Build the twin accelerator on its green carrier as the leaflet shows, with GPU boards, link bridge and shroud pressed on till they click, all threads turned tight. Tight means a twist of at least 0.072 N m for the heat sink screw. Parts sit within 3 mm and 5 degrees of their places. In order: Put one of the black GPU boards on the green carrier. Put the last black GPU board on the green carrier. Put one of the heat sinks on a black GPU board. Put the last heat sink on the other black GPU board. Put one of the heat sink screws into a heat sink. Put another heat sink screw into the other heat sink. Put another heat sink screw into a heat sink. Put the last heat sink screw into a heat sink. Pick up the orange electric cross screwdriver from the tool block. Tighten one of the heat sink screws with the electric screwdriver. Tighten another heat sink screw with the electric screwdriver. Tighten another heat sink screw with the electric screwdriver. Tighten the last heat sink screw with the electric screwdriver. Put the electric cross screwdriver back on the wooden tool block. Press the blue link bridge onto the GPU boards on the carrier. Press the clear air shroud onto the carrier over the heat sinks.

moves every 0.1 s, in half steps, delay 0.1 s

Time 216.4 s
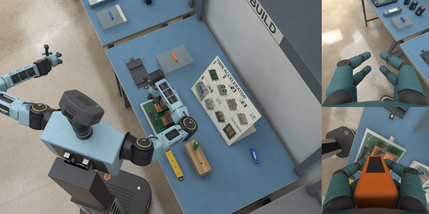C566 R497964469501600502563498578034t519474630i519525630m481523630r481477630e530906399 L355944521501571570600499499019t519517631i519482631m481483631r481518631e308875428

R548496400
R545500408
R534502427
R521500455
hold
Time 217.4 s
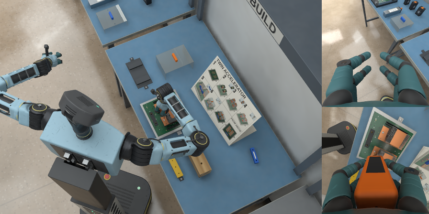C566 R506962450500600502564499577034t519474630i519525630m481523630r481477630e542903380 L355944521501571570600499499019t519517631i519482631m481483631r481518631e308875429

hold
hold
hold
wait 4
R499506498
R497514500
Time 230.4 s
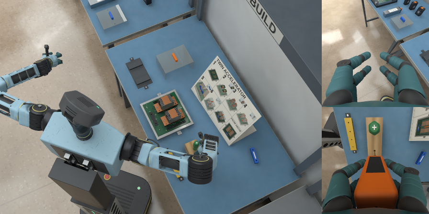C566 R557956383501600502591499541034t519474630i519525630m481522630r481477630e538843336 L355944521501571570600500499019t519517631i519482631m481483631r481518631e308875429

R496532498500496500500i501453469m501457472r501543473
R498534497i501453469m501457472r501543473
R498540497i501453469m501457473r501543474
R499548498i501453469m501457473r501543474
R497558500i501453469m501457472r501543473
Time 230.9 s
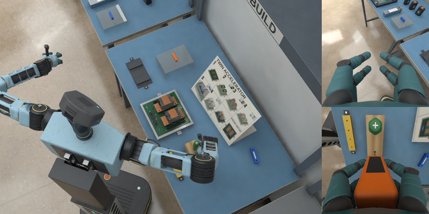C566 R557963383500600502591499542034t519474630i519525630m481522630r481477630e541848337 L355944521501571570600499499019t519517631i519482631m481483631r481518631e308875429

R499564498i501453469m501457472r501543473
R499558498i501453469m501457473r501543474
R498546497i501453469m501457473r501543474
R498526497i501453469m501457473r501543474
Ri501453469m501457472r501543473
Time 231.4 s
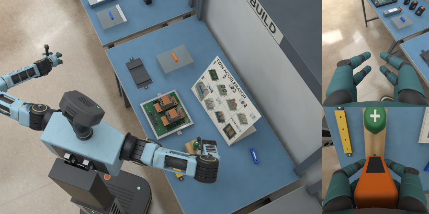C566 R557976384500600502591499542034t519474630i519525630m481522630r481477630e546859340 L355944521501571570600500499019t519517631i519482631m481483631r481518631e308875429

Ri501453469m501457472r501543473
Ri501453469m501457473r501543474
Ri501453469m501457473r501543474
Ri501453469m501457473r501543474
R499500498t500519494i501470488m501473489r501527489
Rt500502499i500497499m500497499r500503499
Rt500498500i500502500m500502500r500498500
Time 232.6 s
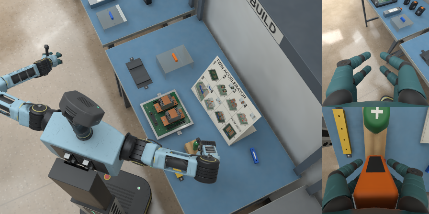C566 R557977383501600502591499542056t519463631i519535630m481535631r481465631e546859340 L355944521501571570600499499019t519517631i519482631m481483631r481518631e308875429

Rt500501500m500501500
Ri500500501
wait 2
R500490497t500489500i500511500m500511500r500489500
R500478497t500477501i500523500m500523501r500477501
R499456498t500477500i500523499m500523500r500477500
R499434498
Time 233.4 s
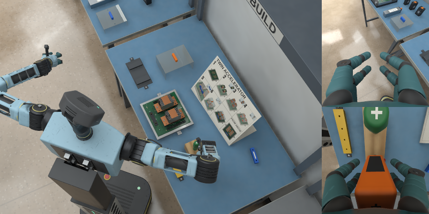C566 R557975383501600502591499542085t519449632i519550632m481550632r481450632e545857340 L355944521501571570600500499019t519517631i519482631m481483631r481518631e308875429

R498406501500502500500i500508499
R501388507503506500500
R508382529508520504500m500502500
R518390552513538507500r500499500
R540424570521558507500
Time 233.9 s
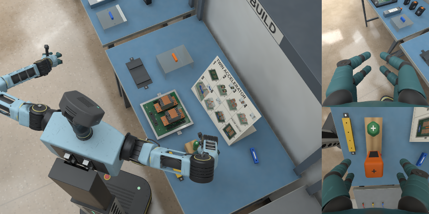C566 R557955386501600504593498536106t519439631i519561631m481561631r481440631e538843336 L355944521501571570600499499019t519517631i519482631m481483631r481518631e308875429

R563462575526570507500
R585500568531578503500
R600524555531582501500
R610540542532584495500
R616548533531584491500
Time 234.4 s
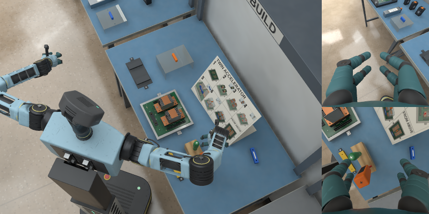C566 R573950401504598522599499486106t519439631i519561631m481561631r481439631e542850337 L355944521501571570600499499019t519517631i519482631m481483631r481518631e308875429

R619554528530582486500
R621556526530582484500
R618558523526580482500
R611556521524576478500
R592546516518562481500
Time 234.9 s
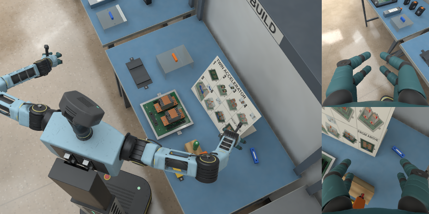C566 R598962408528591531575500433106t519439631i519561631m481561631r481439631e548865343 L355944521501571570600499499019t519517631i519482631m481483631r481518631e308875429

R569532509512546483500
R541518503508528488500
hold
R504502499502506496500
hold
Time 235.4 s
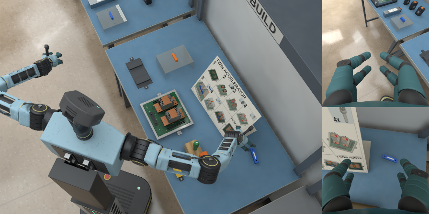C566 R609967409542586528555500416106t519439631i519561631m481561631r481439631e549875344 L355944521501571570600500499019t519517631i519482631m481483631r481518631e308875429

hold
hold
B497498502
B489491506
B477482511
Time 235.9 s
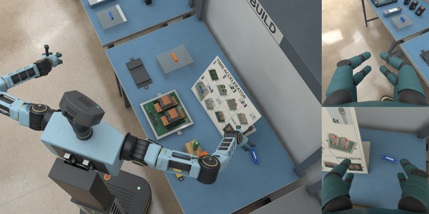C566 R609967410543586528555500416106t519439631i519561631m481561631r481439631e549875342 L355945520501571570600499500019t519517631i519482631m481483631r481518631e308875425

B466473516
B458467520
B454463522
B454463522
R501502504 B458466521
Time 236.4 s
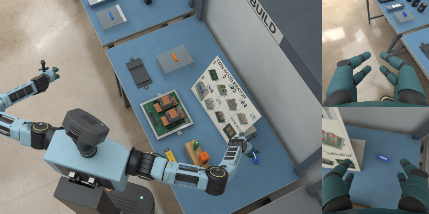C566 R615967397541586531560500420106t519439631i519561631m481561631r481439631e560875326 L353944489496571571600499506019t519517631i519482631m481483631r481518631e313875391

B466472518
B476481512
B488491506
hold
hold
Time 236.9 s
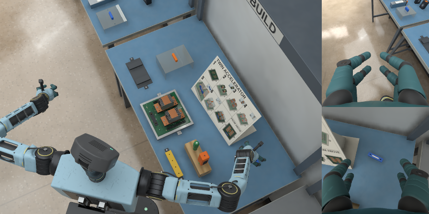C566 R619968389540586533564500423106t519439631i519561631m481561631r481439631e566876318 L354943470492571570599500511019t519517631i519482631m481483631r481518631e317875374

hold
hold
hold
hold
hold
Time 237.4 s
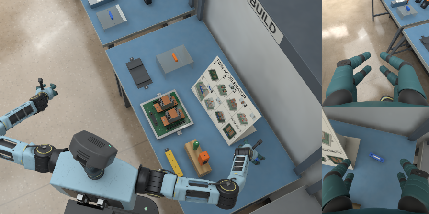C566 R619967391540586533564500423106t519439631i519561631m481561631r481439631e566875318 L353944471493571570599500511019t519517631i519482631m481483631r481518631e317875374

hold
hold
hold
hold
hold
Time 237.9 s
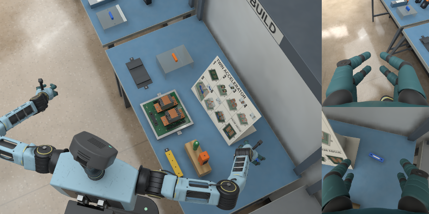C566 R619967391540586533564500423106t519439631i519561631m481561631r481439631e566876318 L353944472493571570599499511019t519517631i519482631m481483631r481518631e317875374

R500500496 L500500496
R499508498e500512500 L499510498e501510502
R497522499e500526500 L499524498e501526502
R497540499e500542500 L497540499e501542502
R499556498e500558500 L499554498e501552502
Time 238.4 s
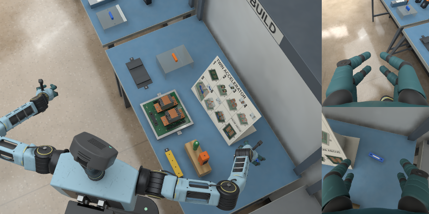C566 R619970391540586533564500423106t519439631i519561631m481561631r481439631e566879318 L353947471493571570599499511019t519517631i519482631m481483631r481518631e317879374

R499562498e500564500 L499562498e502556503
R499562498e500564500 L499562498e500558504
R499556498e500560500 L499558498e501558502
R499556498e500558500 L499556498e501558502
R499552498e500556500 L499554498e500556500
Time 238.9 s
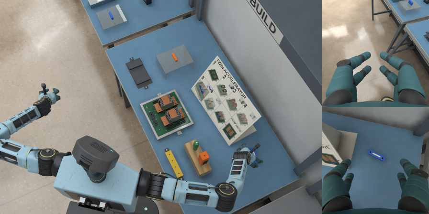C566 R619981391540586533564500423106t519439631i519561631m481561631r481439631e566889318 L353958471493571570599499511019t519517631i519482631m481483631r481518631e317888375

R499554498e500556500 L498556497e501556502
R499552498e500554500 L499554498e500556500
R499552498e500554500 L499552498e500556500
R499552498e500554500 L499552498e500556500
R499546498e500548500 L498546497e499554498
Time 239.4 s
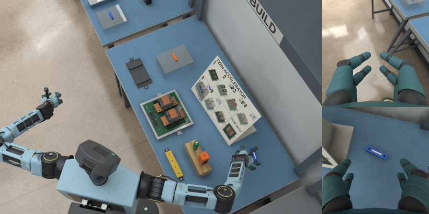C566 R619994391540586533564500423106t519439631i519561631m481561631r481439631e566903318 L353971471493571570599499511019t519517631i519482631m481483631r481518631e317902375

R499534498e500536500 L498534497e498544497
Re499522498 L499518498
hold
hold
hold
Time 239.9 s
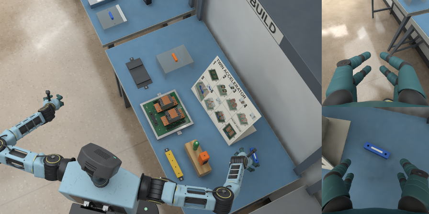C566 R619999391540586533564500423106t519439631i519561631m481561631r481439631e566908318 L353976471493571570599500511019t519517631i519482631m481483631r481518631e317907374

hold
hold
R506498501502506499500
R514498508502514496500
R527498516505524492500
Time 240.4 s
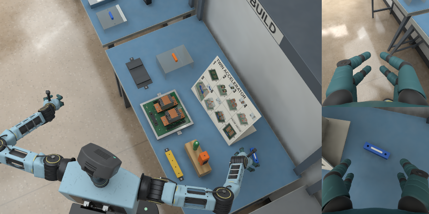C566 R620999391541585532562500421106t519439631i519561631m481561631r481439631e566909318 L353976471493571570599499511019t519517631i519482631m481483631r481518631e317907374

R540500527507536489500
R558500537510550482500
R570504544511558479500
R563510541509554480500
R546516533506544482500
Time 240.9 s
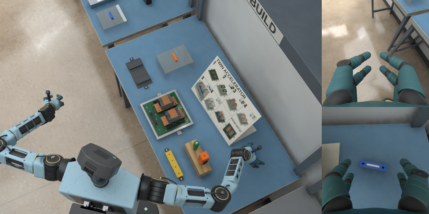C566 R630999398556580522537500407106t519439631i519561631m481561631r481439631e565922323 L353976471493571570599500511019t519517631i519482631m481483631r481518631e317907374

R526514519504528488500
R510506508502514492500
hold
hold
hold
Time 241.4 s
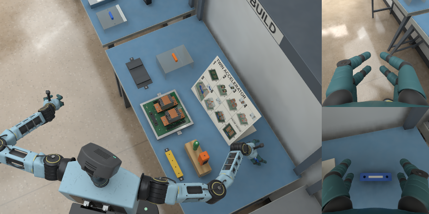C566 R635999401564576514522500402106t519439631i519561631m481561631r481439631e561933333 L353976471493571570599499511019t519517631i519482631m481483631r481518631e317907374

hold
hold
R499510498t500503501i500495501m500496501r500504501
R498524497t500507502i500489503m500490503r500510503
R495538496t500503501i500496501m500496501r500504501
R493544497t500499499i500501499m500501499r500499499
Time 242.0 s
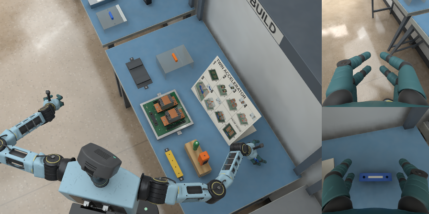C566 R635999401564575514522500402096t519443632i519556632m481556633r481444633e560935334 L353976471493571570599499511019t519517631i519482631m481483631r481518631e317907374

R495532496
R496518498i500503499
hold
Rt500506500i500494500m500495500r500505500
Ri500490500m500489500r500511500
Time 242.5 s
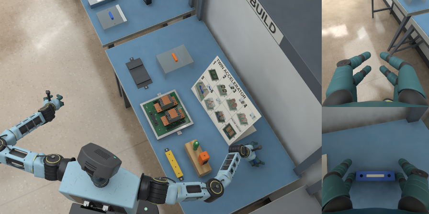C566 R634999401564575514522500402101t519441631i519559631m481559631r481441631e559937335 L353976471493571570599499511019t519517631i519482631m481483631r481518631e317907374

Rt500506500i500495500r500505500
Rt500506500i500495500m500496500r500505500
Rt500504501i500496501m500496501r500505501
Rt500513501i500480501m500481501r500521501
Rt500521500i500466498m500465498r500536498
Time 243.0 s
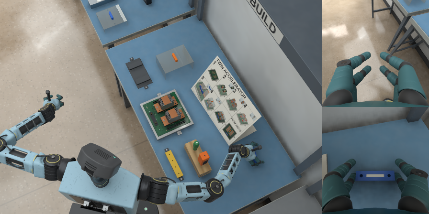C566 R634999401564575514522500402084t519450631i519550631m481552631r481448631e559937335 L353976471493571570599500511019t519517631i519482631m481483631r481518631e317907374

Rt500522499i500466495m500462496r500539496
Rt500491499i500513498m500498499r500502499
Ri500525500m500498499r500503499
Ri500526501m500497499
Rm500495500r500505500
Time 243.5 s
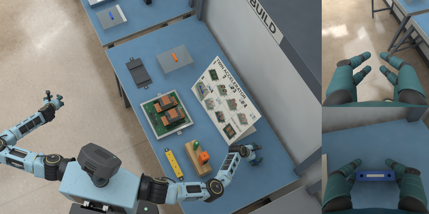C566 R634999401564575514522500402070t519455631i519541631m481552631r481449631e559937335 L353976471493571570599500511019t519517631i519482631m481483631r481518631e317907374

hold
Rm500494501r500506501
Rm500493501r500507501
R499490498m500492501
R499474498r500508501
R498448497m500491501
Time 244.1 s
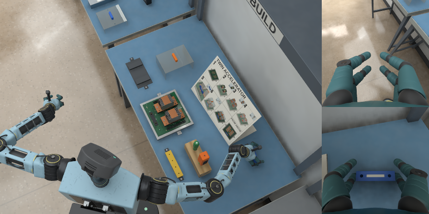C566 R634999401564575514522500402080t519452631i519548631m481551630r481449630e559936335 L353976471493571570599500511019t519517631i519482631m481483631r481518631e317907374

R491418494r500509501
R483390492m500490501
R474366488m500490501r500510501
R459354490m500489501r500511501
R441354499499494503500
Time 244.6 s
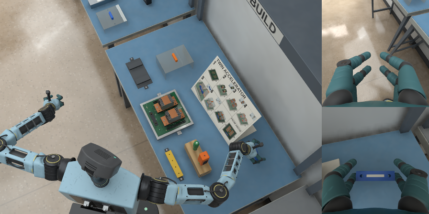C566 R632989400565575514522500402080t519452631i519548631m481551631r481449631e565922325 L353976471493571570599500511019t519517631i519482631m481483631r481518631e317907374

R415370515499488503500m500488501r500512501
R391398532499482503500
R371426547499478503500m500487501r500513501
R362448558499476503500
R358460562499474503500m500486501r500514501
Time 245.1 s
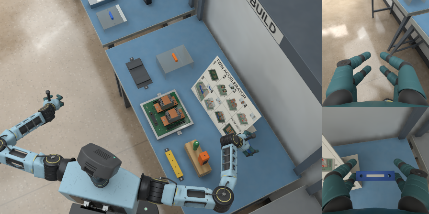C566 R612967405562575521532500405080t519452631i519548631m481550631r481449631e566908320 L353976471493571570599500511019t519517631i519482631m481483631r481518631e317907374

R356466564499472503500r500515501
R354468565499472503500
R354470565499474503500m500485501r500516501
R353472567499474503500
R353476567499476503500m500484501r500516501
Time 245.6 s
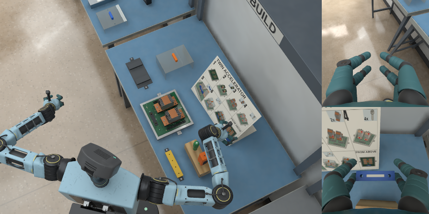C566 R585961417557576530547500412080t519452631i519548631m481551631r481449631e566917325 L353976471493571570599500511019t519517631i519482631m481483631r481518631e317907374

R351484567498478501500m500483501r500517501
R350490565500482500500e461568604
R349498563500486500500m500482501e461540609
R349506561r500518501e462512613
R350516558e460492617
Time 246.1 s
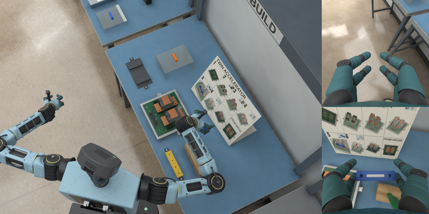C566 R551958433551577538560499420080t519452631i519548631m481550631r481450631e558933349 L353976471493571570599500511019t519517631i519482631m481483631r481518631e317907374

R352528557503500501500m500481500r500519500e452480619
R354540553503506501500e440476620
R358554548502512499500m500480500r500520500e424472620
R361564546502518499500e408470618
R362570543502520499500m500479500r500521500e392466614
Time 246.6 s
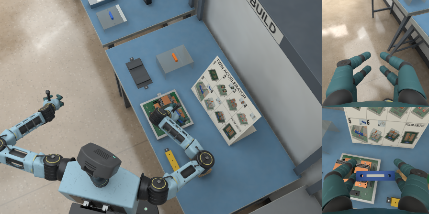C566 R523964443553577537558500418080t519452631i519548631m481550631r481450631e548929369 L353976471493571570599500511019t519517631i519482631m481483631r481518631e317907374

R371576542502522499500e380468603
R383582539502520499500m500478500e374476585
R408586534503516501500r500522500e384492560
R437590527504510502500
R465588519502506503500m500477499
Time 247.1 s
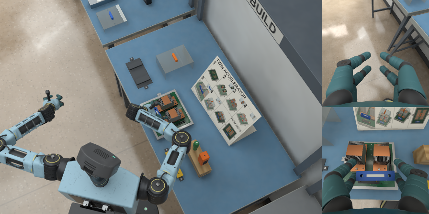C566 R496983453560575529544499410080t519452631i519548631m481550631r481450631e520925391 L353976471493571570599499511019t519517631i519482631m481483631r481518631e317907374

R485584514r500523499
R495566508m500476499
R499540503r500524499
hold
Rm500475499r500525499
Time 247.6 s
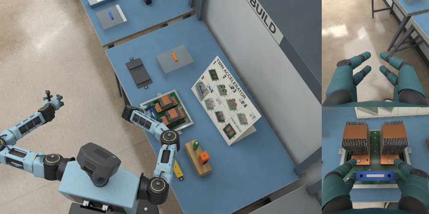C566 R493996456560575528542500409080t519452631i519548631m481550631r481450631e513930391 L353976471493571570599499511019t519517631i519482631m481483631r481518631e317907374

R502502496
hold
Rm500474499r500526499
hold
Rr500527498
Rm500473499
hold
Rm500472499r500528498
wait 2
R502498496m500471498r500529498
R504498495
hold
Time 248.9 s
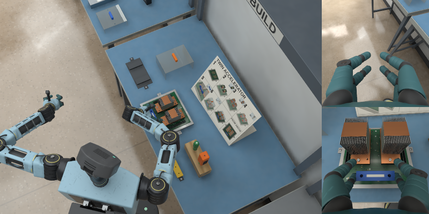C566 R493997456559575528543500410080t519452631i519548631m481550631r481450631e513930391 L353976471493571570599499511019t519517631i519482631m481483631r481518631e317907374

R503500498m500470498r500530498
hold
Rm500469498 L501498497
R501498497r500531498
hold
Rm500468497
Rr500532497
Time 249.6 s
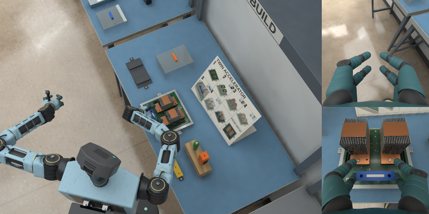C566 R493997456559575528543500410080t519452631i519548631m481550631r481450631e513930391 L353976471493571570599499511019t519517631i519482631m481483631r481518631e317907374

hold
Rm500467497r500533497
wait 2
R501502497m500466497r500534497
R501506497
R500510496
R500512496m500465496r500535497
R501514497
R501514497500498500500
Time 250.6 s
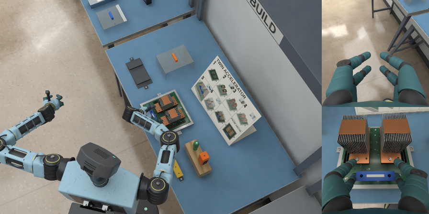C566 R493999456559575528543500410080t519452631i519548631m481550631r481450631e513931391 L353976471493571570599499511019t519517631i519482631m481483631r481518631e317907374

R501512497r500536496
R501512497m500464496
R502514496
R502514496r500537496
R502514499m500463496
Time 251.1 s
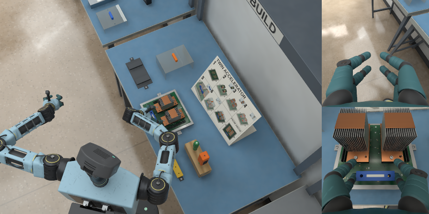C566 R493999456559575528543500410080t519452631i519548631m481550631r481450631e511932390 L353976471493571570599499511019t519517631i519482631m481483631r481518631e317907374

R502514499
R503516498r500538496
R503522498m500462495
R503524498
Rr500539496
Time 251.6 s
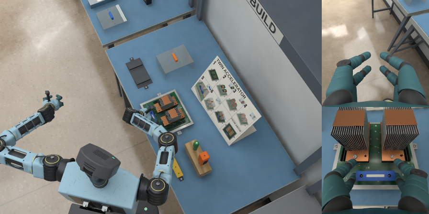C566 R492999456559575529543500410080t519452631i519548631m481550631r481450631e510933390 L353976471493571570599499511019t519517631i519482631m481483631r481518631e317907375

R503502501m500461495
Rr500539495
Rr500540495
R503502498m500460495
hold
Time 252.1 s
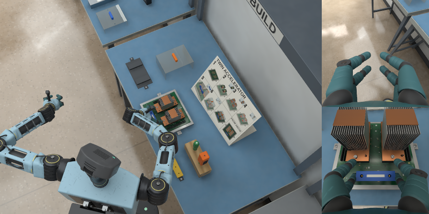C566 R492999456559576528543500410080t519452631i519548631m481550630r481451631e511933390 L353976471493571570599499511019t519517631i519482631m481483631r481518631e317907375

Rm500459495r500540495
R502500499500500500500
hold
Rm500458495r500541495
hold
Rm500457495
R501500497
Rm500456494r500541495
Rm500455494
hold
Rt500489500i500511500m500465500r500532501
R502500499t500483500i500518500m500474506r500523506
